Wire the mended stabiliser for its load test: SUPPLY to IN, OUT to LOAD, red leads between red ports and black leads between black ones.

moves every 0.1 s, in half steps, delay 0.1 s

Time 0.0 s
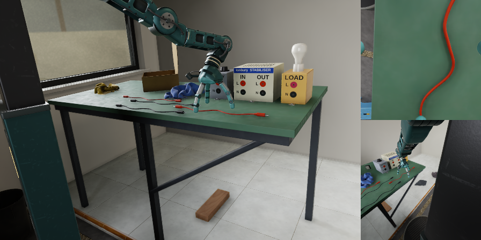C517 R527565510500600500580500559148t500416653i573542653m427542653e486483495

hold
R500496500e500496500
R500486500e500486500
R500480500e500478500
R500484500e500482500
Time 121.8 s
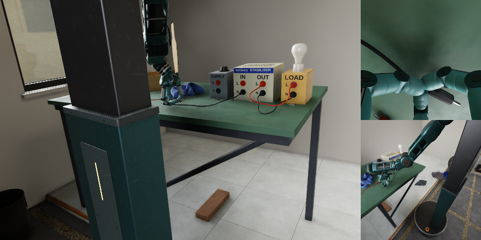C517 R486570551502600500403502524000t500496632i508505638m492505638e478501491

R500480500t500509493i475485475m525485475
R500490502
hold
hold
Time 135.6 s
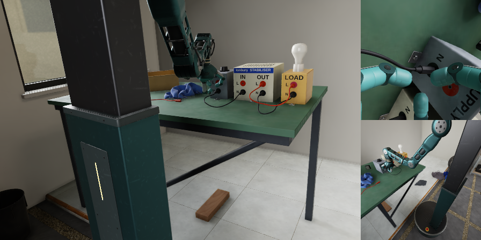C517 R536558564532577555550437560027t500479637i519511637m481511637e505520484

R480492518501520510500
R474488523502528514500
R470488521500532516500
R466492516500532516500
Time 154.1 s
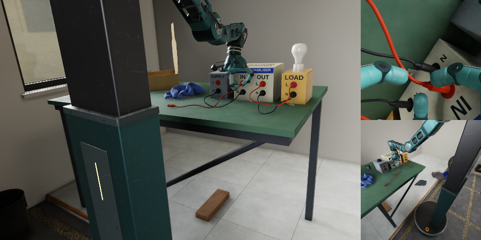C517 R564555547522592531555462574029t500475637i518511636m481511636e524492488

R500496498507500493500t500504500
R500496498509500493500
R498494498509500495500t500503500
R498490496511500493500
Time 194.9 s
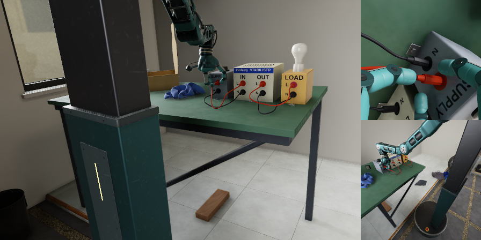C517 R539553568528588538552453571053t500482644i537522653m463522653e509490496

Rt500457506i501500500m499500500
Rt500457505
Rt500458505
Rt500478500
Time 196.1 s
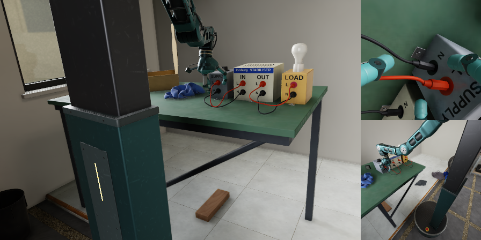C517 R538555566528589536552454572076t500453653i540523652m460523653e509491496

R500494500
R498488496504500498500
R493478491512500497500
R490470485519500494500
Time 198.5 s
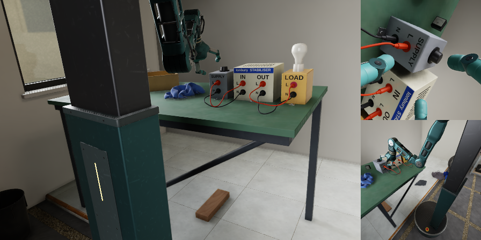C517 R530527555540556572541418541076t500454653i540523652m460523653e497513466

done
